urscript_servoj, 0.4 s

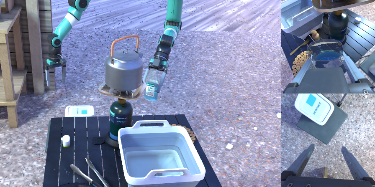R joints 9 44 2 2 -45 91, 383 -252 53, 2 2 -100, 98 -19 2, 80. L joints 29 -29 124 9 -52 -16, 261 308 203, 65 22 -73, 27 -96 -4, 68. Torso joints 381. Base. Camera 1328 1088 902, -69 -54 -48, -65 76 8
servoj([0.1495, 0.7725, 0.0331, 0.0290, -0.7872, 1.5889]) # right
rq_move(0) # right
servoj([0.4978, -0.5145, 2.1585, 0.1531, -0.9000, -0.2850]) # left
rq_move(38) # left
set_torso([0.381])
set_base([0.000, 0.000, 0.0000])

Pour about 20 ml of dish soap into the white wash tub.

servoj([0.1533, 0.7730, 0.0316, 0.0248, -0.7865, 1.5880]) # right
servoj([0.4890, -0.5187, 2.1608, 0.1476, -0.8984, -0.2744]) # left
rq_move(70) # left
set_base([0.011, 0.076, -0.0076])
